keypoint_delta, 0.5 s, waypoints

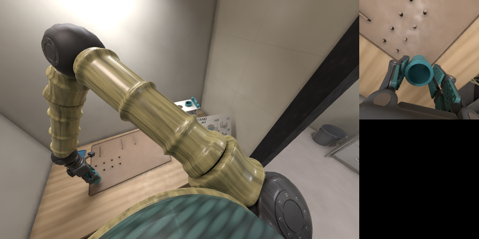R -507 707 281, 0 100 0, 75 0 -66, 55. Base. Head -36 43. Camera 829, 0 68 73, 100 0 0

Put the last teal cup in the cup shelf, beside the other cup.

R575405578508500495494499503 B500500500 E501500
